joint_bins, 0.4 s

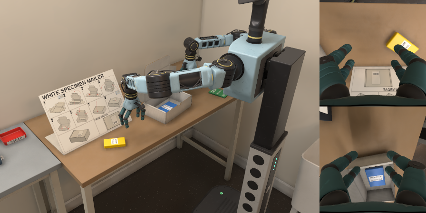R joints 68 38 -77 103 72 -92 -105, 457 -127 140, 1 0 -100, -98 21 -1, 55, tips 19 -36 131, 19 35 131, -19 35 131, -19 -36 131. L joints 97 67 -118 98 90 -68 -69, 462 362 108, -1 0 -100, 15 99 0, 81, tips 18 49 131, 19 -49 131, -19 -49 131, -19 49 131. Torso joints 800. Base. Camera -428 1284 991, 52 -67 -53, -78 -62 1

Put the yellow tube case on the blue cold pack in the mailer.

129 165 136 122 139 133 104 136 128 128 128 128 128 128 128 128 128 128 128 128 128 125 119 104 140 136 161 187 128 128 128 128 128 128 128 128 128 128 128 128 128 128 128 128
